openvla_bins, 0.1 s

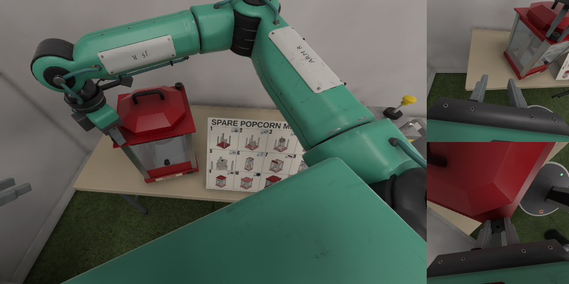R -268 -12 469, 0 59 81, 78 50 -37, 25. L -470 105 399, 21 -30 93, 96 22 -15, 40. Base. Head -24 54. Camera 675, 0 -59 -81

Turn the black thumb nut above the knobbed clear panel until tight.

128 128 128 127 104 95 84 128 128 128 128 128 128 93 128 128 128 128 128
